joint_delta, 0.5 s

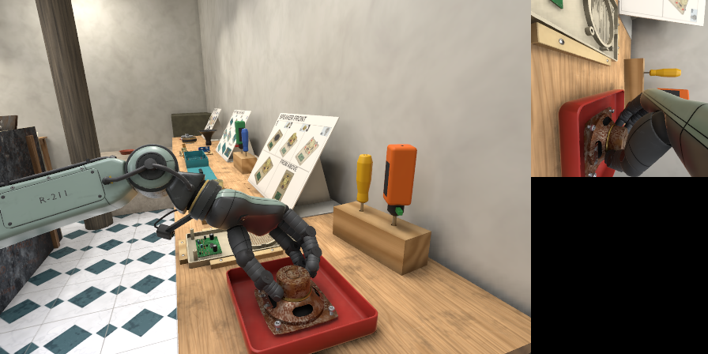R joints -21 -12 113 -28 -49 -29, 551 68 46, 49 -56 -67, 75 66 0, 44, tips 20 25 149, 27 88 150, 5 88 150, -16 80 146. Torso joints 678. Base. Camera 514 -307 310, 1 97 -26, 100 -2 -4

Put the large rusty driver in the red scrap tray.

R500500500500499500510t500493500i500506500m500506500r500507500 B500500500
